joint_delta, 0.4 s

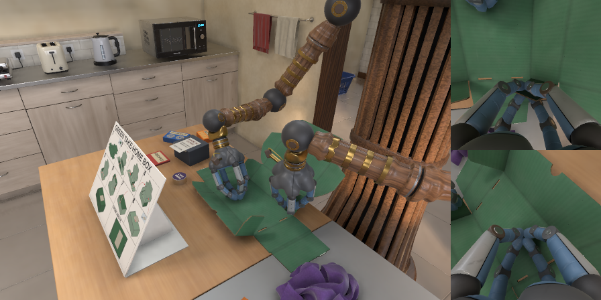R joints 61 29 -77 95 59 -88 112, 623 -136 815, 1 55 -83, 1 -83 -55, 2, tips 0 -18 178, 12 -6 177, 0 3 171, -12 -7 176. L joints 41 46 -89 105 60 -99 108, 542 46 867, -17 -14 -98, -67 -71 22, 4, tips 0 7 179, 10 -3 180, -4 -16 174, -15 -3 177. Torso joints 419. Base. Camera 1096 554 1487, -46 -74 -50, -85 53 -1

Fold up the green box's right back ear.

R498498499489500504494505t500503498i499504500m500509505r500506500 L498502503498503498499504t500503500i501500500m500497500r498500500 B500500500
